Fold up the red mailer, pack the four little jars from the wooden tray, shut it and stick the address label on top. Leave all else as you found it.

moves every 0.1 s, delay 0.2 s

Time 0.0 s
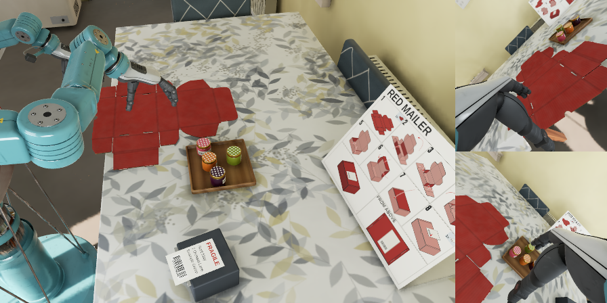C545 R447649446500600500597500525096t515488623i521606624m504606625e423603366 L378672507500600500403500475096t515512623i521394624m504394625e284640512

hold
B500503500
B499511498
B499522496
B499533495
B498543494
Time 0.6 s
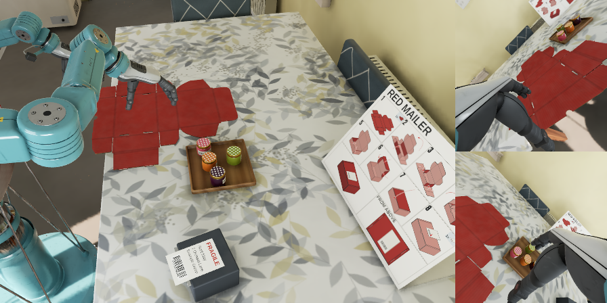C545 R446649448500600500597500525096t515488623i521606624m504606625e423603368 L378672509500600500403500475096t515512623i521394624m504394625e284640514

B497551492
B497557491
B497562491
B497564490
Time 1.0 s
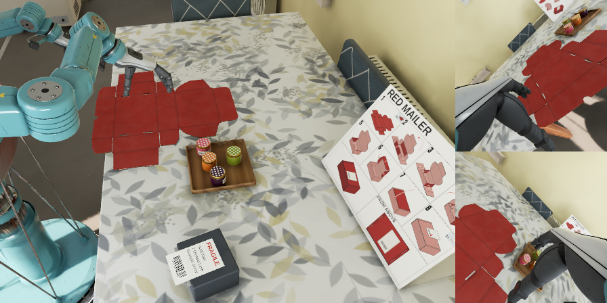C545 R441649465500600500597500523096t515488623i521606624m504606625e417603383 L374672527500600500403500477096t515512623i521394624m504394625e281640532

B498565490
B498564490
B497561491
B497556491
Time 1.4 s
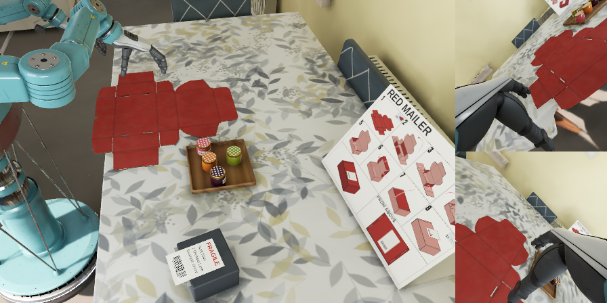C545 R435649489500600500598500520096t515488623i521606624m504606625e408603407 L369672553500600500402500480096t515512623i521394624m504394625e277640560

B498549492
B498541494
B498531495
B499521497
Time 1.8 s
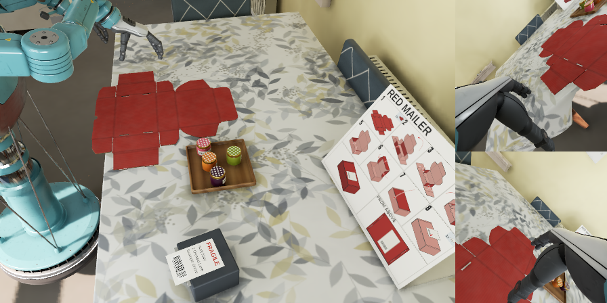C545 R430649509500600500599500517096t515488623i521606624m504606625e401603429 L366672575500600500401500483096t515512623i521394624m504394625e273640585

B500511498
hold
hold
hold
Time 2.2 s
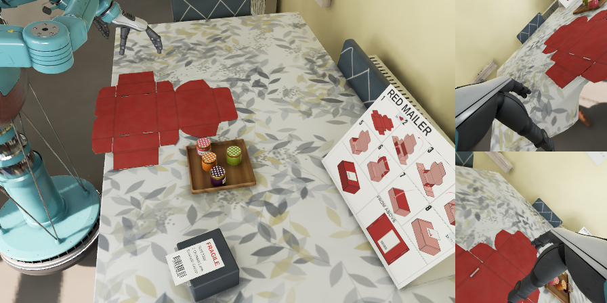C545 R428649516500600500599500516096t515488623i521606624m504606625e398603438 L365672583500600500401500484096t515512623i521394624m504394625e272640596

hold
hold
hold
hold
